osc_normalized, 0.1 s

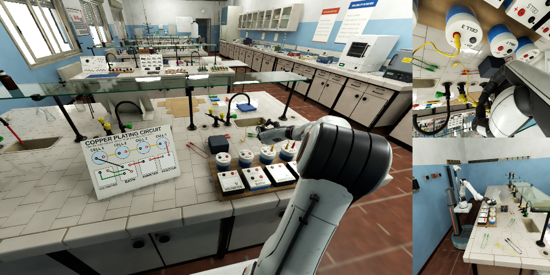R 704 -314 1147, 100 -3 4, 5 59 -80, 0, tips 25 53 155, 26 78 157, 9 64 89, -14 61 80, -31 59 73. Base. Camera 27 139 1599, 80 -15 -59, -18 -98 0

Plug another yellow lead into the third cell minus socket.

[-0.046, -0.018, -0.020, 0.197, 0.030, -0.077, 1.00, 0.000, 0.000, 0.000, 0.000, 0.000, 0.000, 0.000, 0.000, 0.000, 0.000, 0.000, 0.000, 0.000, 0.000, 0.000, 0.000, 0.000, 0.000]
